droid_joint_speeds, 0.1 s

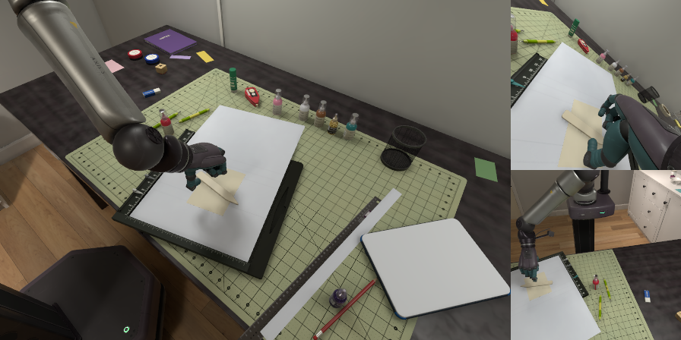R joints 7 64 -54 106 -65 -62 58, 467 -303 64, 5 -4 -100, 100 -2 5, 28, tips 16 17 107, 16 77 107, 6 43 74, -10 41 65, -21 39 59. Torso joints 665. Camera 219 -648 575, 50 40 -76, 62 -78 0

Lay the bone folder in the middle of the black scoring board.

[-0.28, -0.49, -0.23, 0.78, 0.38, -0.18, -0.76, 0.65, 0.000, 0.000, 0.000, 0.000, 0.000, 0.000, 0.000, 0.000, 0.000, 0.000, 0.000, 0.000, 0.000, 0.000, 0.000, 0.000]
